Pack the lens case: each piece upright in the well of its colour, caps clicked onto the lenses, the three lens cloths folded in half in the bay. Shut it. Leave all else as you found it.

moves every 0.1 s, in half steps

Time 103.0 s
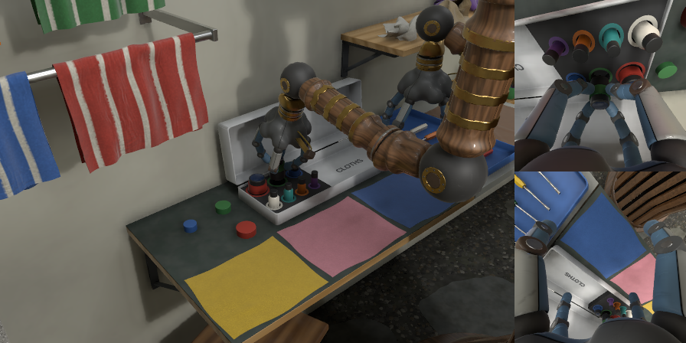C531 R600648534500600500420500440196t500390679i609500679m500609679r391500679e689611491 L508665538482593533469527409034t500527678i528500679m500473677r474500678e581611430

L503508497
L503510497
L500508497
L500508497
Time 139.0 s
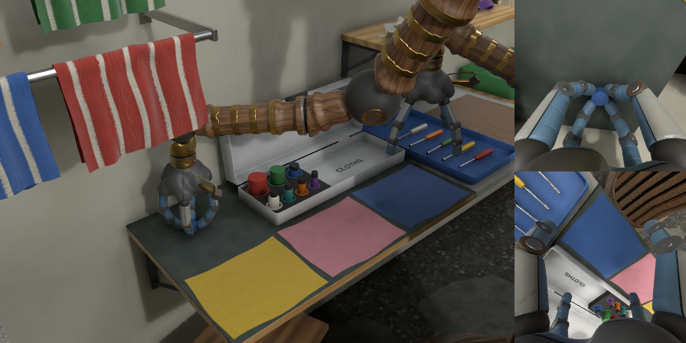C531 R600648533500600500420500440196t500390679i609500679m500609679r391500679e689611491 L451685499496600506503506400031t500524680i525500680m500474680r474499680e555595473

Lt500491495i489500494m500514493r512501494
Lt500483491i479500487m500525487r522501487
Lt500478488i471500482m500532481r530500481
L501498499m500530482
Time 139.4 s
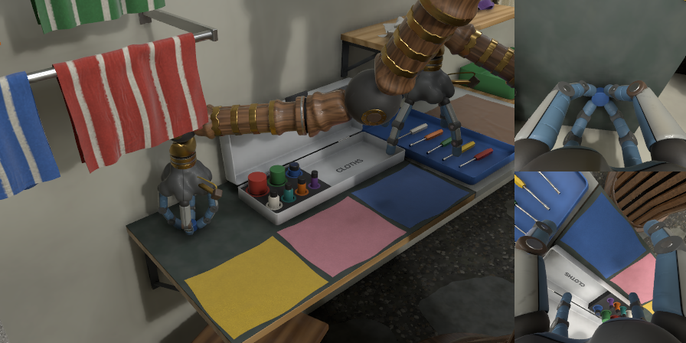C531 R600648534500600500420500440196t500390679i609500679m500609679r391500679e689611491 L451685499496600506503506400027t500523679i523500678m500476679r476500679e555595473

hold
Li473501484r528499483
hold
hold
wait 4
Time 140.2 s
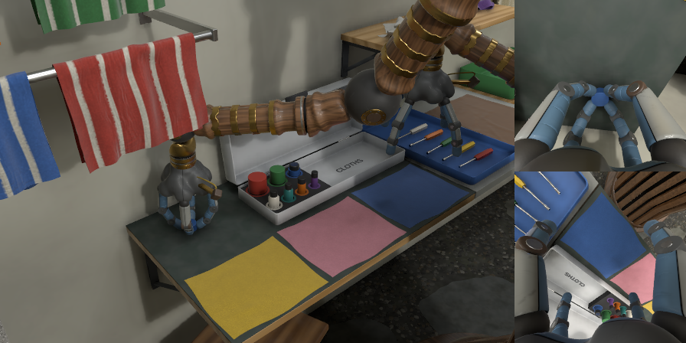C531 R600648533500600500420500440196t500390679i609500679m500609679r391500679e689611491 L451685499496600506503506400027t500523679i523499678m500476679r476500679e554594473

L503480500
L506464500
L514458503499502501500
L524456505
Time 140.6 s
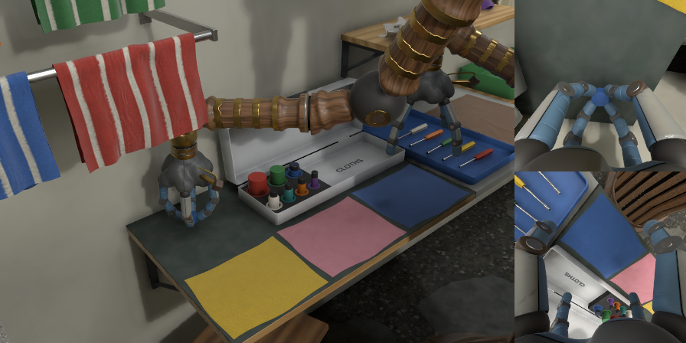C531 R600648533500600500420500440196t500390679i609500679m500609679r391500679e689611491 L453678500495600505503505400027t500523679i523499678m500476679r476500679e557595473

L545454513500506500500i473502484r528498483
L566454518501512499500e551518488
L574454518500512500500
L574454521500512500500
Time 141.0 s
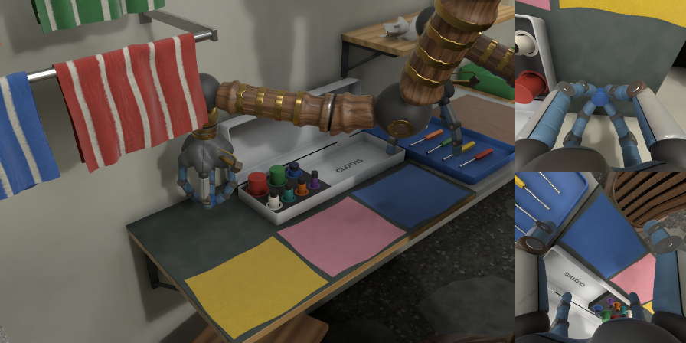C531 R600648534500600500420500440196t500390679i609500679m500609679r391500679e689611491 L465669503495600506496506400027t500523679i523500678m501476679r476500679e568600469

L574460524500512497500
L573466528500510497500
L572478539e535510484
L573492546e533506491
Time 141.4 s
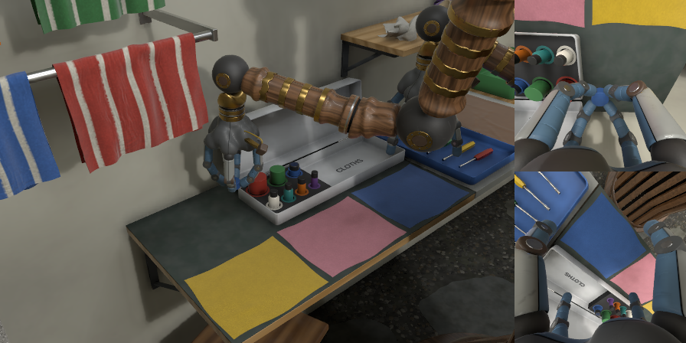C531 R600648533500600500420500440196t500390679i609500679m500609679r391500679e689611491 L482662511495600506490506401027t500523679i523500678m501476679r476499679e578604462

L575496551
L573496552
L570498555
L567500555
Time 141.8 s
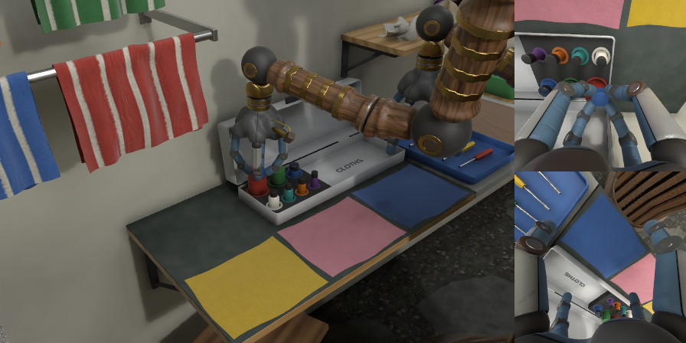C531 R600648534500600500420500440196t500390679i609500679m500609679r391500679e689611491 L498661523495600506490505401027t500523679i523500678m501476679r476499679e584606458

L566500556e522496512
L567502558
L567502558
L563502556
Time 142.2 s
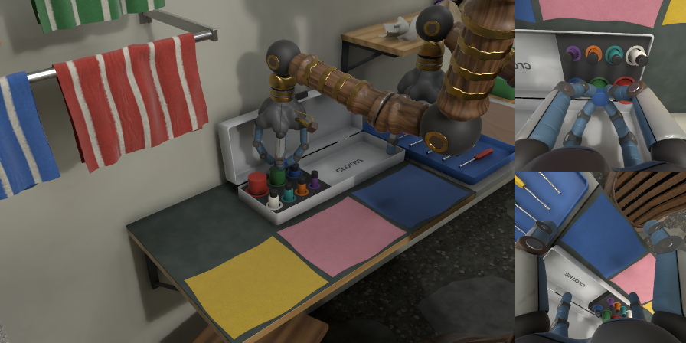C531 R600648534500600500420500440196t500390679i609500679m500609679r391500679e689611491 L512662536496600506490505401027t500523679i523500678m501476679r476499679e589605459

L553504551
L539506545
L527512538e515488530
L516514529
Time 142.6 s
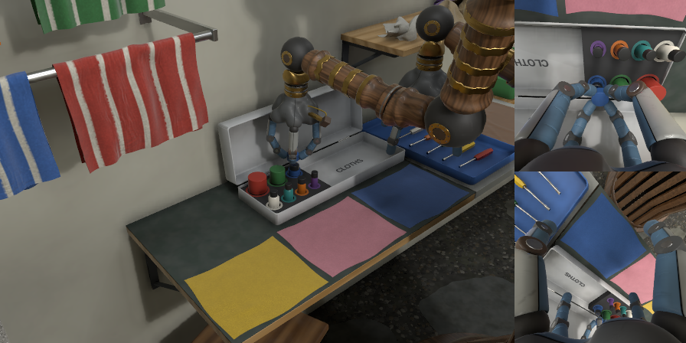C531 R600648534500600500420500440196t500390679i609500679m500609679r391500679e689611491 L520664546496600506490505401027t500523679i523500678m501476679r476499679e592604464

L509516516
L504516504
L501510499
L500502497
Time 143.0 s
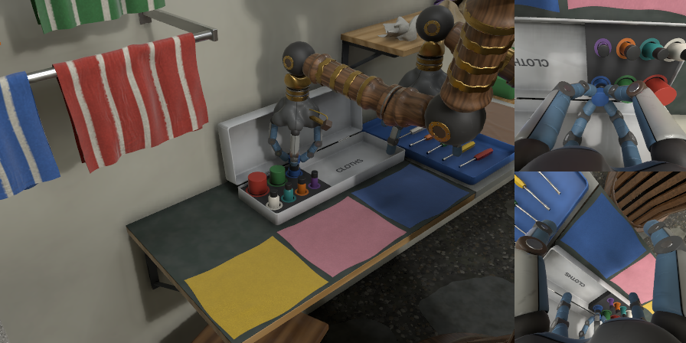C531 R600648534500600500420500440196t500390679i609500679m500609679r391500679e689611491 L520667548496600506490505401027t500523679i523500678m501476679r476499679e592603465

Li473500484m498530482
hold
hold
L500502497
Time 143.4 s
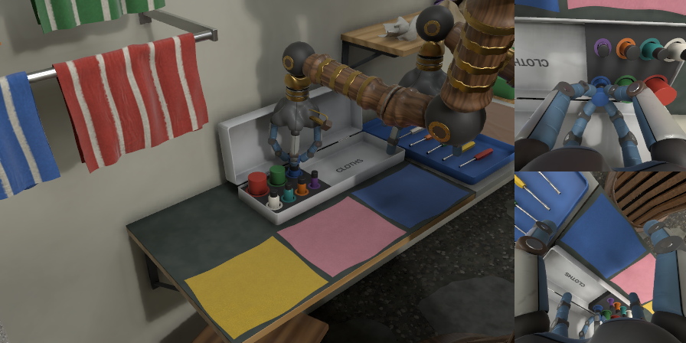C531 R600648534500600500420500440196t500390679i609500679m500609679r391500679e689611491 L520667548496600506490506401027t500523679i523499678m500476679r476500679e592603465

L499504496501500499500
L500504494
L502504496
L500504497
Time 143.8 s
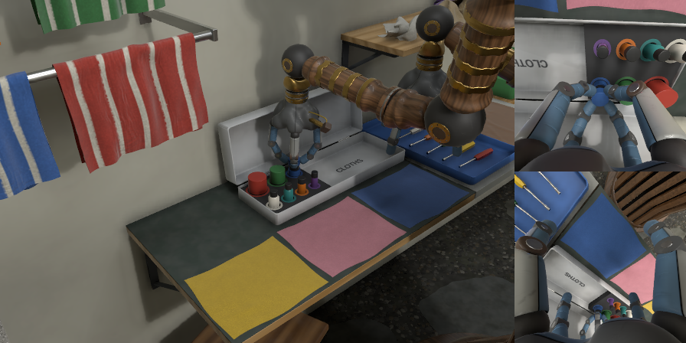C531 R600648534500600500420500440196t500390679i609500679m500609679r391500679e689611491 L520669547497600507490506401027t500523679i523499678m500476679r476500679e592603464

L500506497
L501506499
L501504499
L501504499m500530482r529499482
